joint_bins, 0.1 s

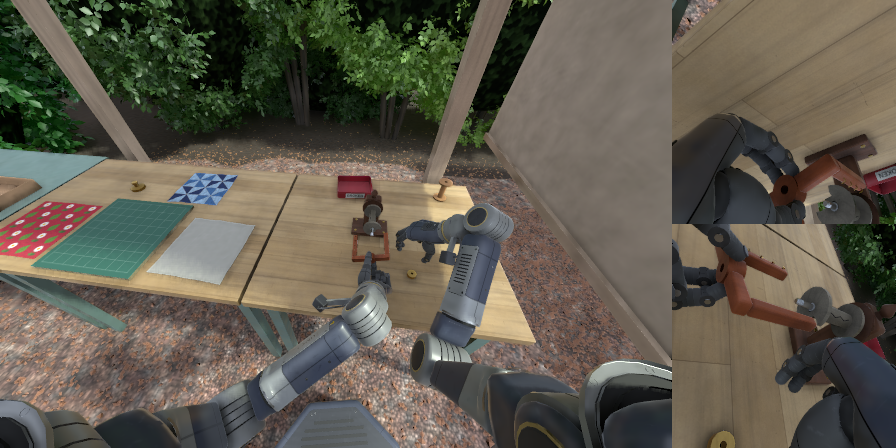R joints 5 30 20 96 25 -104 -62, 509 -255 104, 9 -5 -99, 69 72 2, 60, tips 15 9 124, 24 84 126, 7 84 125, -10 40 66, -21 39 59. L joints -30 19 -32 97 -26 -72 -122, 471 -117 127, 98 -19 0, 4 22 97, 19, tips 15 -29 124, 24 -62 125, 6 -64 125, -10 -42 56, -22 -42 51. Torso joints 574. Base. Camera 114 -6 638, 70 -4 -71, -5 -100 0

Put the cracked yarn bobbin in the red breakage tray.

128 134 124 126 128 125 123 159 128 128 128 128 128 128 128 128 128 128 128 128 128 128 128 133 122 129 139 130 129 123 12 128 128 128 128 128 128 128 128 128 128 128 128 128 128 128 128 128 128 128
